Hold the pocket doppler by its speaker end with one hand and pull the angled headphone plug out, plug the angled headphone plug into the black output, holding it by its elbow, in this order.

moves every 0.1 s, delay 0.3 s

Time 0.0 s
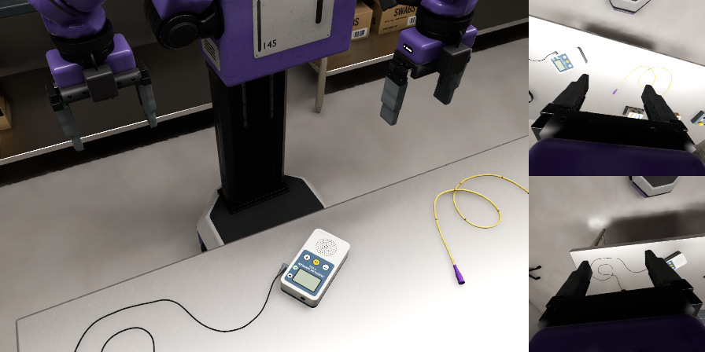C547 R447606371500600500589500546094e480544448 L557608387500600500589500546094e568556470

hold
R510506499500504500500 L498504503499503497500
R526517497500510500500e506502503 L496511507498507491500
R541527495500515500500e507502504 L494517510496512486500e492488514
R550533494500519500500e502500504 L493521512495514483500e492487515
R553534493500520500500e504501501 L492521513495516482500e497489514
R555535493500521500500e502501497 L491521513495516481500e499491512
R555536493500521500500e499501494 L491521513495516481500e502494509
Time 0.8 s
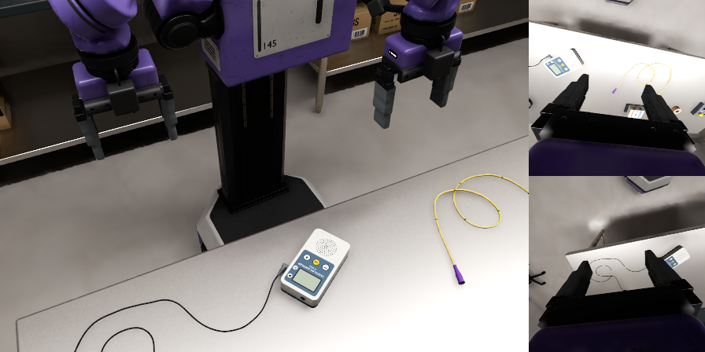C547 R457613370500600500594500533094e482544449 L556613390512599496592490537094e566553474

R555536493499521499500e496501490 L491521512495516481500e500495507
R555536493499520499500e495501486 L490521512495515482500e498496506
R555535493499520499500e496503482 L490521512495516482500e498498503
R555535493500520499500e497505477 L490520512495515482500e501500500
R555535492500521499500e501509475 L490520512495516481500e502503496
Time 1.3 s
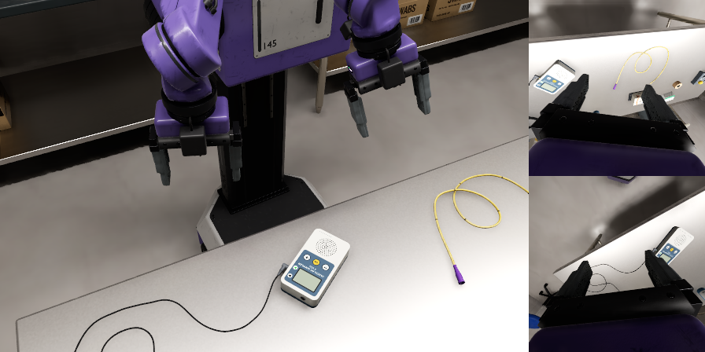C547 R480628367499600500600501503094e482545446 L552622395536592483593466517094e565550478

R555535492499521499500e506512474 L490520512495515481500e498503495
R555536492499521499500e508515473 L489521511495516481500e495504494
R555535493499520499500e512519473 L489520511495516482500e495506491
R555535493500520499500e513522471 L488519511494516482500e494508490
R554534493500520499500e514524472 L488519511495515482500e491508489
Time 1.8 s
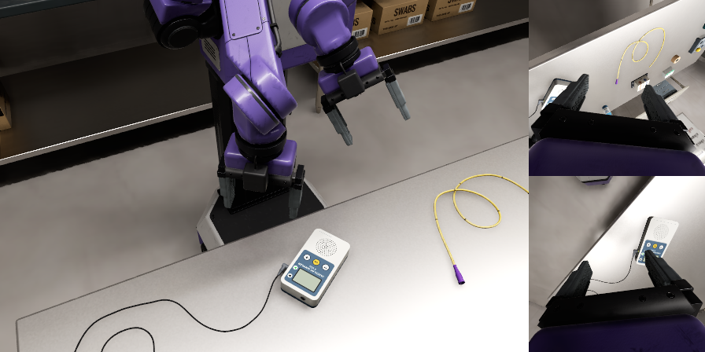C547 R503643364499600500596501474094e484549436 L548631400554577467582443500094e564550477

R551533493500519499500e516526474 L489519511495514483500e488509489
R539526495499515499500e514522482 L491514509496511487500e490508491
R523515497e509513490
Re503505496 L497502502499503497500
L499500501
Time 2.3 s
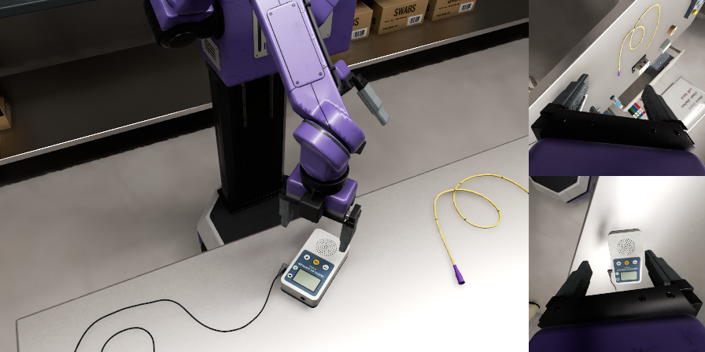C547 R524657361500600501586501448094e490559425 L543639404562560450564424490094e561554473

R500500500
R500500499500500500500
hold
R500500500
hold
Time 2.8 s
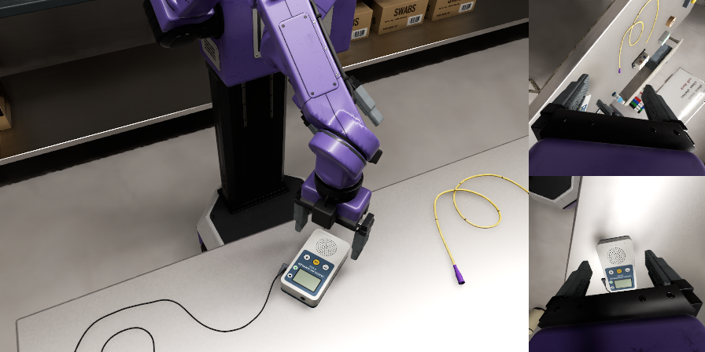C547 R526658361500600500584500446094e491560424 L542639405563557447562422489094e560554472

Le511506492
Le521513486
Le528519480
R500501500 Le528521481
R500507500 L499500499499501498500e519518484
R500515500 L495500499499503496493e508514488
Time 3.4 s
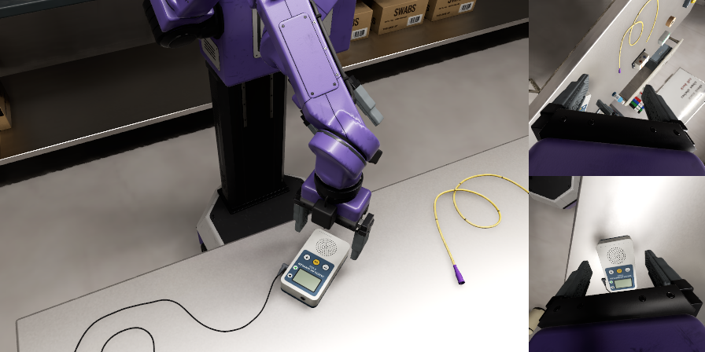C547 R526658361500600500584500446094e491560424 L542639405563558447562422489094e566557469

R499521501 L491500498498505494500e496508492
R499523501 L488500498498506493491e489504495
R499524501 L487499497498507492500
R500523501500501500500 L488499498498507492500
R500517501 L491499498498505494500e495508493
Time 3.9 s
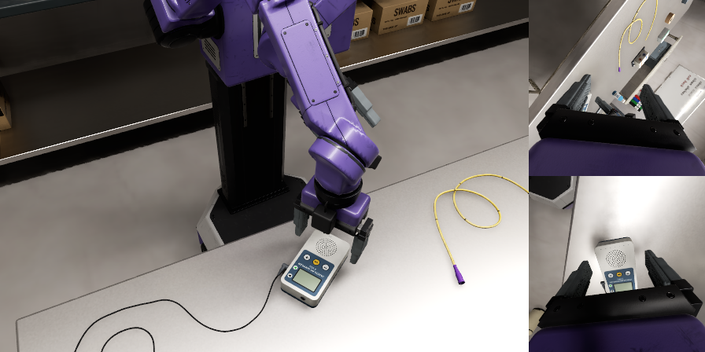C547 R526663361500600500584500446094e492562422 L541639404563554445558420487079e569563464

Le509516488
Le519524484
L501500500500500499493e523527483
L498500499499502497500e515524486
R500500500500500500460 L493500498498504495490e505519489
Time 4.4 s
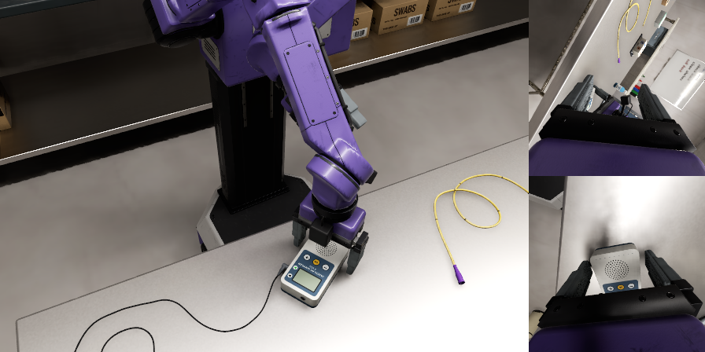C547 R526670361500600500584500445094e493565421 L537639404563547439550414485079e568567461

R500500500500500500460 L489500496498506493500e495513492
R500500500500500500460 L488499494498507491492e490508494
R500500500500500500490 L489500492498507491500e489506495
R500500500500500500490 L490501491497508491500e489506496
R500500501500500500490 L493501493498506493500e493505497
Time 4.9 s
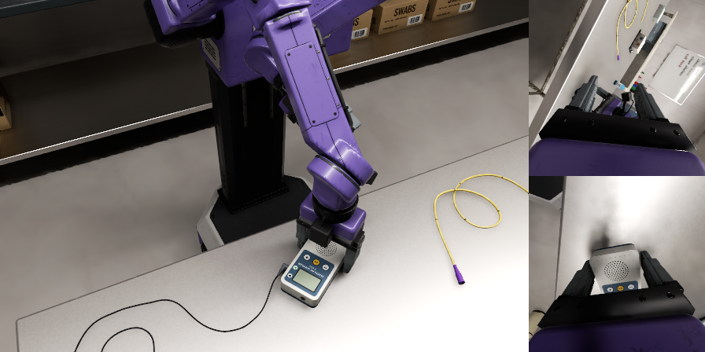C547 R526670362500600500584500445070e494565421 L535639403563543435544412485057e571575456

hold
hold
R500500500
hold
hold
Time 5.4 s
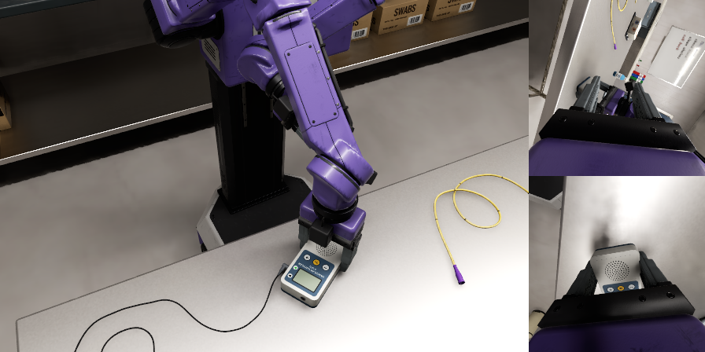C547 R526670362500600500584500445070e494565421 L532639400561535429533407483057e568576455

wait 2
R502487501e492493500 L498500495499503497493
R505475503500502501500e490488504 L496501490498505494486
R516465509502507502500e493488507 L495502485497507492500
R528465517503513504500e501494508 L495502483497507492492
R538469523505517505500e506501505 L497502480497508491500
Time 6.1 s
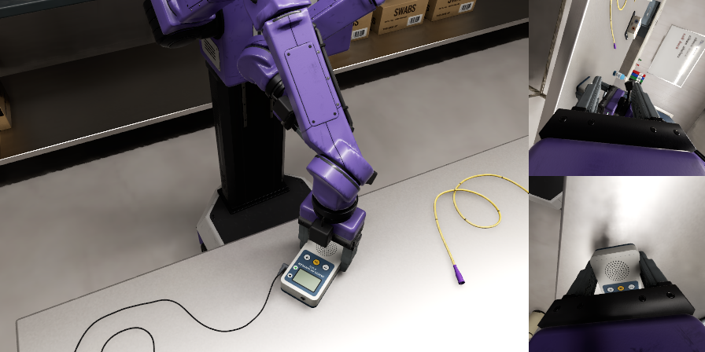C547 R527669362500600500584500445070e492564421 L531639399561534428532407483043e567577454

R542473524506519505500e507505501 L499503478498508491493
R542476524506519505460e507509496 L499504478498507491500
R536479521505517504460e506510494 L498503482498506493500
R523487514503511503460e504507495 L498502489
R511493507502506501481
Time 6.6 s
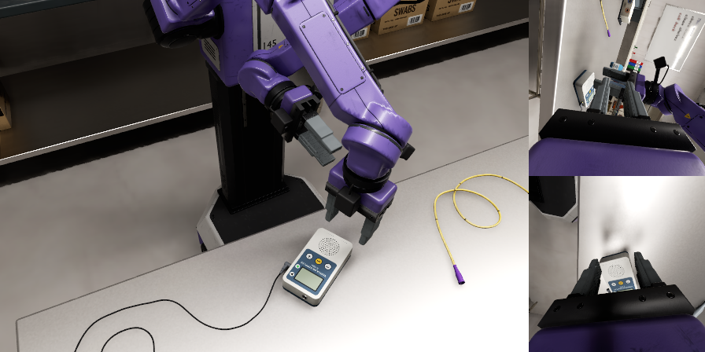C547 R539655369495600506571508430058e493563423 L530640391557523421518403484028e567583452

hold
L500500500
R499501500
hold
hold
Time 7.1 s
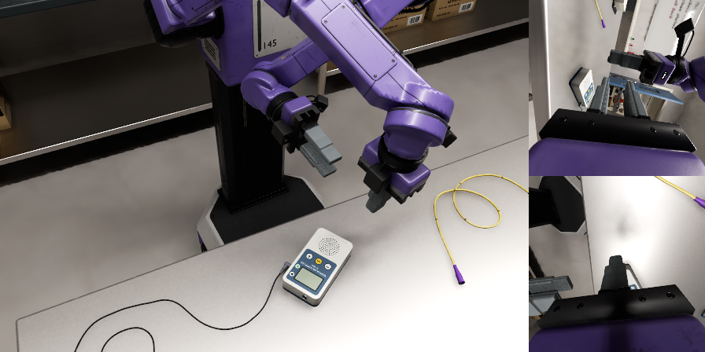C547 R547651374493599510561513422000e494565421 L529641387554519418513402485028e567584451

R498500499500499500540
R490503490498495499540
R479507480497490497540
R467511472495484495540
R458513470494481494540
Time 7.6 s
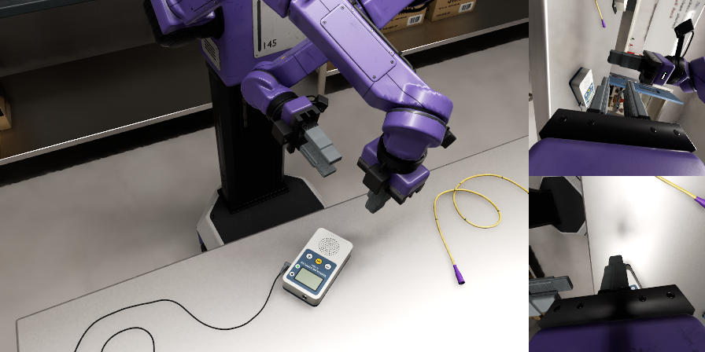C547 R546651373493599511561513422028e494565421 L529641387554519418513402485028e567584451

R457513476494481495515
R461510483494484496500
R474507491496489497500
hold
hold
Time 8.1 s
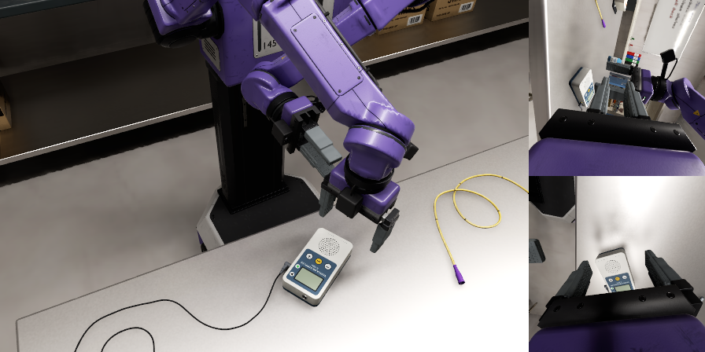C547 R532656363498600503578503437094e484561417 L529641387554519418513402485028e567584451

hold
hold
R500508500
R500516501
R500524501
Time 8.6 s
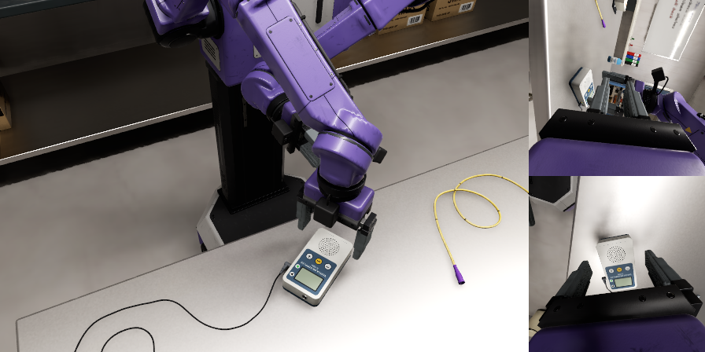C547 R527657361500600500582500443094e481559417 L530641387554519418513402485028e567584451

R500526501
R500526500
R500524500
R500517500
hold
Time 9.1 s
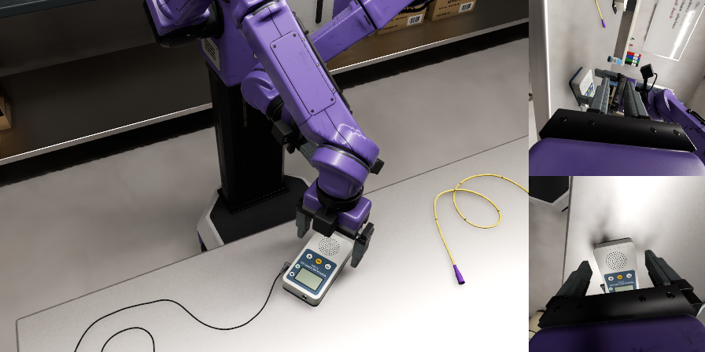C547 R527666361500600500582500443094e483563415 L529641387554519418513402485028e567584451

hold
hold
R500500501500500500460
R500500500500500500460
R500500500500500500460
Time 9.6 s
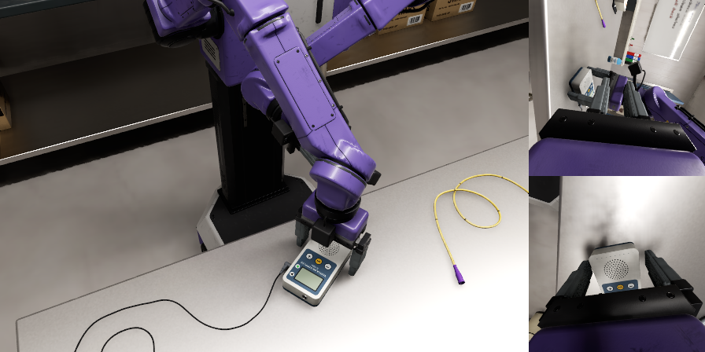C547 R527670361500600500582500443094e484565413 L529641387554519418513402485028e567584451

R500500500500500500490
R500500500500500500490
R500500500500500500490
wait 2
R501489500
R503478500500501500500
R510470503501504501500
R519469507502508503500
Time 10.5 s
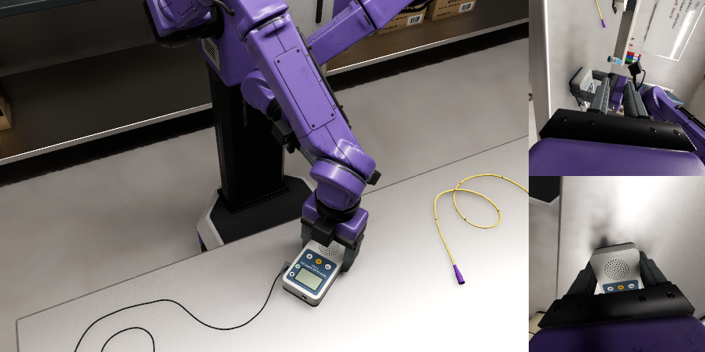C547 R527670361500600500582500443070e484565414 L529641387554519418513402485028e567584451

R531471514504513504500e517502509
R541472519505517505500e524508509
R546472525506520506500
R546472529507521506500
R541474531506519506500
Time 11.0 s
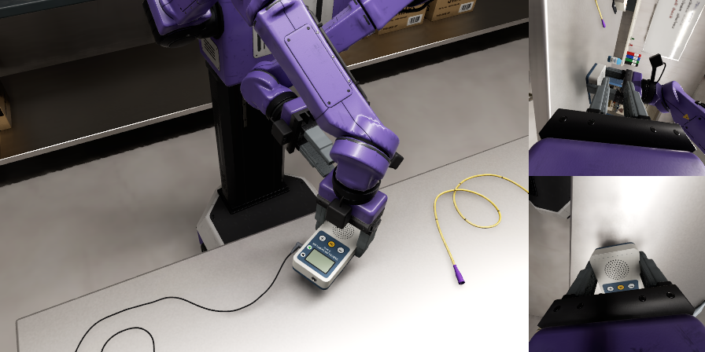C547 R536658365497600504574505433070e488563418 L529641387554519418513402485028e567584451

R533477528505516505500e513508503
R520485520503510503500e505505499
R509492509
hold
hold
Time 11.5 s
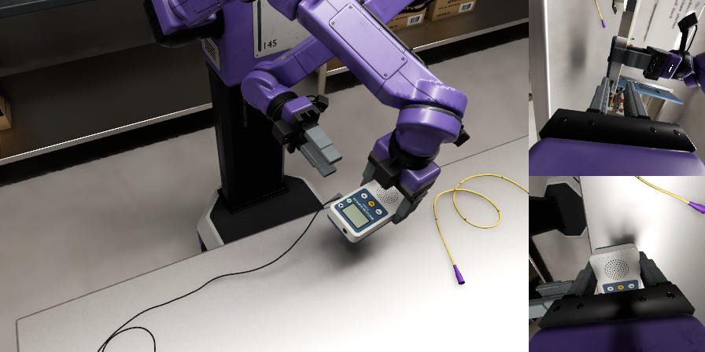C547 R552648376491599514553516417070e496567421 L530641387554519418513402485028e567584451

hold
R500499501
L502501496500501499500
L504503488500502498500
L507504481500502497500
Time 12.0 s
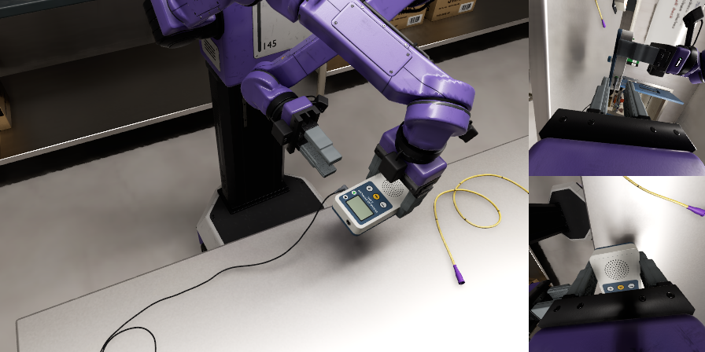C547 R553647377491599514552517416070e496568420 L530641387554519418513402485028e567584451

L508504479499502497500
L507503482499502498500
L507503485e506506498
L506502488500501499500e506506498
L507502489
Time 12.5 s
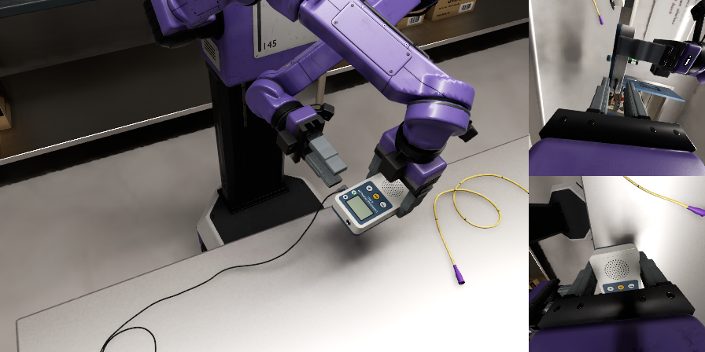C547 R553647377491599514552517417070e496568420 L532642381553517417509401486028e568586450

L505502492
hold
hold
hold
L500499500500500500472
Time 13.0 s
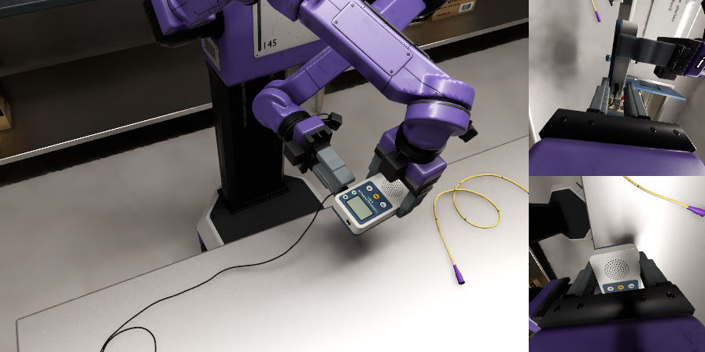C547 R552647377491599514552517417070e496567420 L534643376553517417508401485028e570588450

hold
hold
hold
L500500501
hold
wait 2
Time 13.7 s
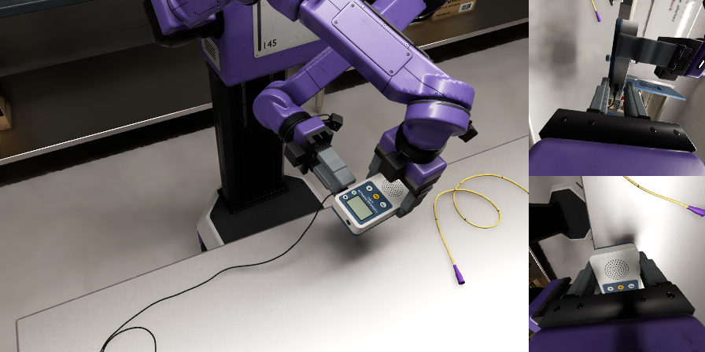C547 R552647377491599514552517417070e496567420 L534643376552517417508401485008e570588450

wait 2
L499500501
L498499502500501500500
L497499503
L496499505501502501500
L495499507501502501500
L495499508
L494499509
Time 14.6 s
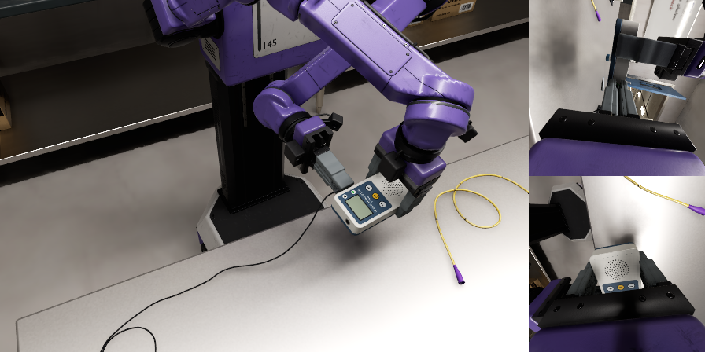C547 R552647377491599515552517416070e496567420 L534643376552517416508401485007e570587450

L494498509500501500500
L496499507
hold
hold
hold
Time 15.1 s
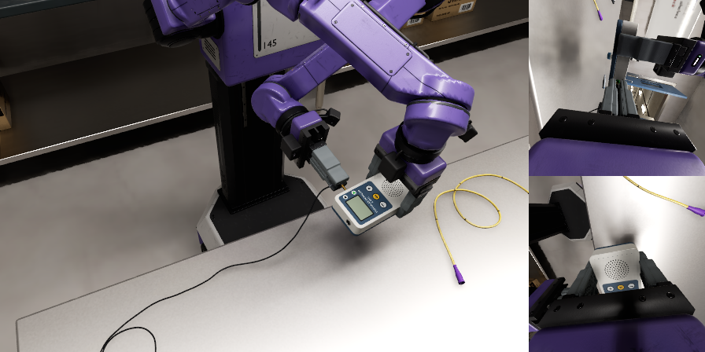C547 R552647377491599514552517417070e496567420 L532643380550518415508402484007e570586451

hold
L495499498499498500500e497509497
L491498496499497499500e494514495
L488499495e493518494
L489499494e495516495
L493500494
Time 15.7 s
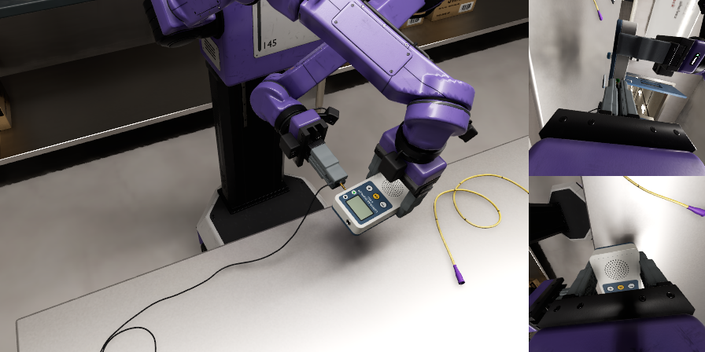C547 R553647377491599514552517417070e496567420 L531642379551517416508401485007e569588450

L498500495
L501501495
L503501496
L503501495
L503500495
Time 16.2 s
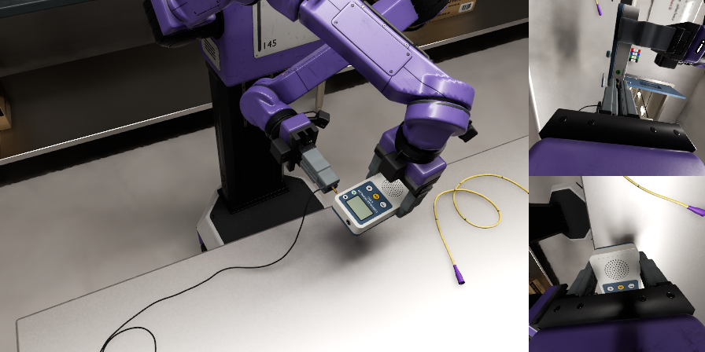C547 R552647377491599514552517417070e496567420 L528642377552516416508401485007e568592449

L503500496
hold
hold
hold
L502500497500499500500e502505499
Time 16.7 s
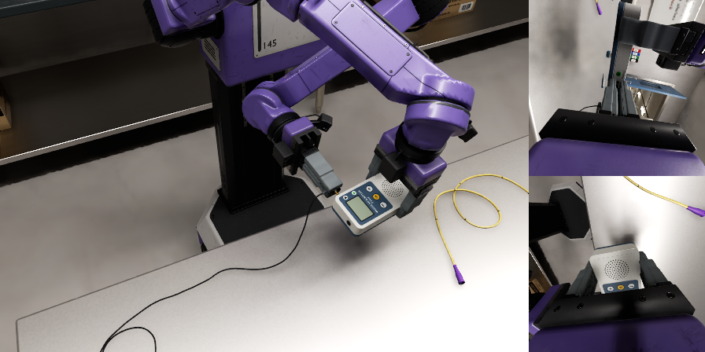C547 R552647377491599514553517417070e496567420 L529643375552517416508401485007e568592449

L503500495e504510498
L505500492499498500500e504514497
L505501492499498499500e504515497
L506501491499497499500
L507501491
L506501492
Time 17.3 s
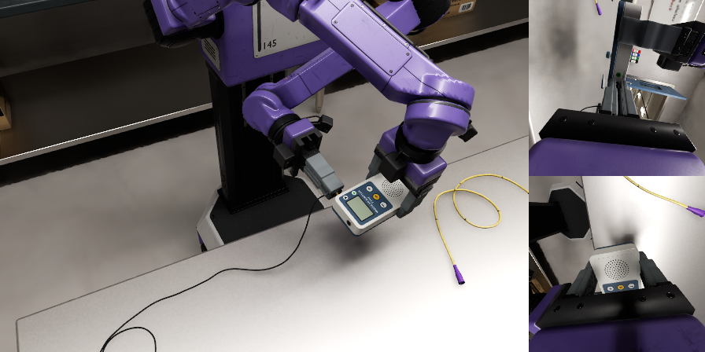C547 R553647376491599514554516417070e496568420 L530643374554516417508401486007e569596448

L505500494
L504500496
L503500497
L502500500500501500500
L500499503500503501500
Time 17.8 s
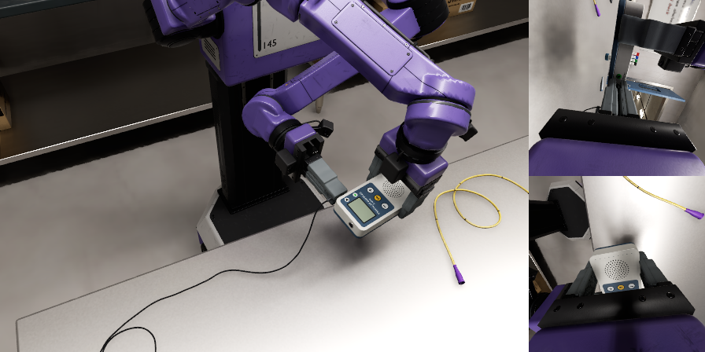C547 R553647376492599513555516418070e496568420 L531643372556516418508401486007e569597448

L499499506500504501500
L498499506501504501500
L498499505
hold
hold
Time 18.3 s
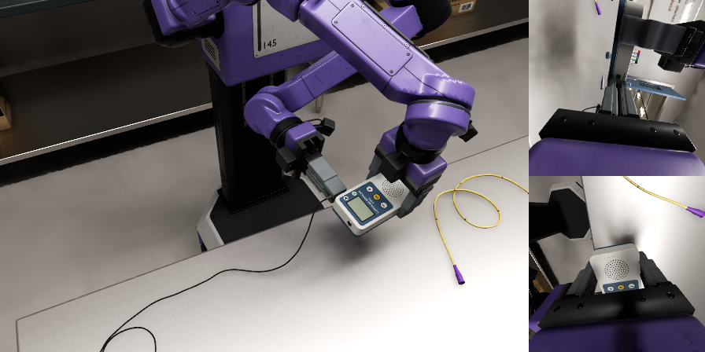C547 R553647377491599514552517417070e496567420 L531643373552516416508401486007e571596448

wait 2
L500500500499499500500
L500500499499498500521
hold
L500500499
hold
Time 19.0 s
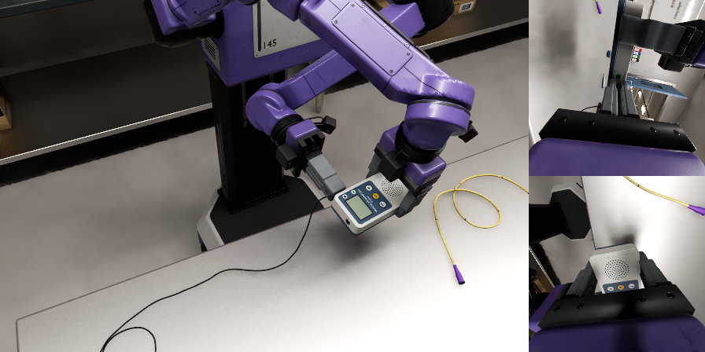C547 R552647377491599514552517416070e496567420 L531643374552517416508401485007e571596448

hold
hold
L495498509e500501500
L489496517e499500500
L485492524e497499500
